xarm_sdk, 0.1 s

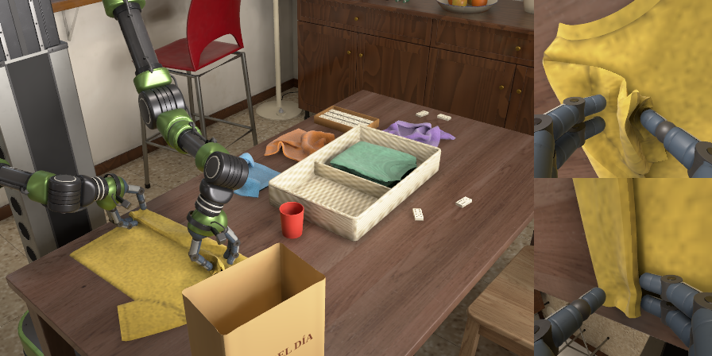R 284 31 29, 0 53 -85, 0 -85 -53, 31, tips 0 -25 145, 12 24 146, -12 23 146. L 604 30 33, 6 13 -99, -40 -90 -14, 32, tips 0 25 145, 12 -24 146, -12 -24 146. Base. Camera 1406 -639 864, -59 63 -51, 74 67 -4
right.set_servo_cartesian([284.4, 30.8, 29.0, -148.0, 0.1, 0.1])
right.set_gripper_position(211)
right.move_thumb(0.0, -24.9, 145.3)
right.move_index(11.5, 23.7, 146.3)
right.move_middle(-11.5, 23.4, 146.2)
left.set_servo_cartesian([604.1, 30.1, 33.4, -172.0, -0.2, -24.0])
left.set_gripper_position(214)
left.move_thumb(0.0, 25.1, 145.3)
left.move_index(11.5, -23.9, 146.4)
left.move_middle(-11.5, -23.7, 146.5)
base.move(0.0, 0.0, 0.0)

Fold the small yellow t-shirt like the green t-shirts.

right.set_servo_cartesian([285.0, 29.2, 30.6, -148.0, 0.1, 0.1])
right.set_gripper_position(212)
right.move_thumb(0.0, -24.6, 145.3)
right.move_index(11.5, 24.4, 146.1)
right.move_middle(-11.5, 23.7, 146.4)
left.set_servo_cartesian([604.1, 29.3, 35.6, -172.0, -0.2, -24.0])
left.set_gripper_position(212)
left.move_thumb(0.0, 24.7, 145.2)
left.move_index(11.5, -23.3, 146.7)
left.move_middle(-11.5, -24.3, 146.8)
base.move(-0.1, -0.1, 0.0)
